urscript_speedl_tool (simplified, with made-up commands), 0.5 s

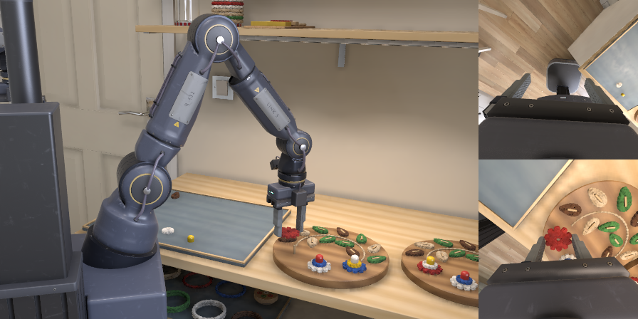R 132 499 1090, -1 100 0, 88 0 47, 54. L -592 291 1270, 0 100 0, 97 0 23, 110. Base. Camera 582, 0 28 96, 100 -2 0

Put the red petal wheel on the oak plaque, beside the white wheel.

right: speedl(in_tool([-0.032, 0.007, 0.030, 0.00, 0.01, -0.06]), a=5)
right: rq_move(141)
left: speedl(in_tool([0.000, 0.000, 0.000, 0.00, 0.00, 0.00]), a=5)
left: rq_move(0)
set_base([0.000, 0.000, 0.000])
